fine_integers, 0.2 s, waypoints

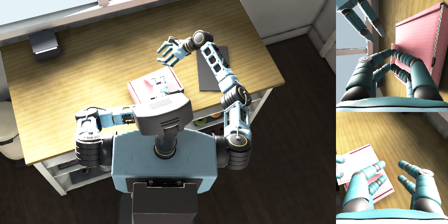R 607 -1 151, 2 74 -67, 100 -2 0, 26, tips 19 -21 131, 19 21 131, -19 21 131, -19 -21 131. L 482 13 146, 86 12 -50, -47 -24 -85, 0, tips 18 5 130, 19 -6 130, -19 -9 130, -19 3 129. Base. Camera -340 46 1600, 42 -5 -91, 0 -100 5
60669,-149,15082,-17458,-17104,-7806,2579,1862,-2116,13129,1857,2083,13117,-1857,2112,13142,-1857,-2101,13093,48187,1337,14617,-18186,13220,-9303,0,1824,477,12987,1857,-636,13018,-1857,-857,12970,-1857,296,12879,0,0,0

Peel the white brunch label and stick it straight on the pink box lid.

59099,1641,13999,-17456,-17118,-7796,2597,1861,-2139,13134,1857,2120,13126,-1857,2064,13125,-1857,-2155,13103,47100,781,12443,-18249,13176,-9252,0,1826,-480,12528,1857,1246,11930,-1857,734,12124,-1857,-871,12228,13,9,-1
